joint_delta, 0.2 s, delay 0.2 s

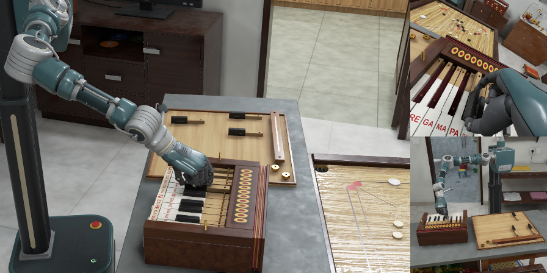R joints 49 95 -74 75 123 -28 -16, 454 -626 131, 12 16 -98, 94 -32 6, 34, tips 17 14 124, 22 83 126, 6 43 74, -10 40 66, -21 39 60. Torso joints 729. Base. Camera 310 -1855 960, 12 86 -49, 99 -12 2

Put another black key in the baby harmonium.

R488506507522453521569485t500507499i500492500m500500499r500500500l500500500 B500500500
